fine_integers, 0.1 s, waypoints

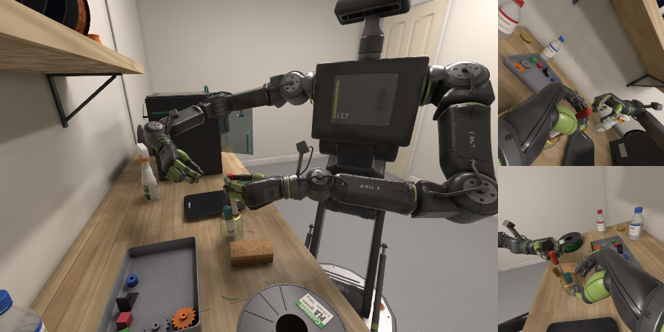R 389 -404 182, -33 72 -61, 90 43 2, 24, tips 15 27 124, 24 67 126, 6 67 126, -10 40 66, -21 39 60. L 396 -272 192, -25 -97 -5, -96 24 12, 15, tips 15 -32 124, 23 -62 126, 5 -62 125, -10 -43 56, -22 -42 51. Camera 853 39 439, -81 -46 -35, -48 87 -3
38883,-40364,18201,-12238,-19482,-6236,2425,1533,2730,12448,2391,6655,12573,594,6655,12560,-967,4031,6584,-2135,3885,6003,39596,-27206,19249,11253,-12782,9101,1471,1467,-3226,12414,2348,-6170,12564,548,-6225,12508,-990,-4334,5567,-2182,-4216,5072

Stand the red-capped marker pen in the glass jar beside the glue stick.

38903,-40357,18198,-12232,-19485,-6235,2458,1530,2740,12448,2388,6661,12572,575,6649,12555,-971,4044,6506,-2117,3881,6010,39365,-27163,18485,11265,-12846,9113,5,1700,-5226,11695,2174,-5115,12213,565,-5302,12105,-1020,-4274,5590,-2105,-4117,5147
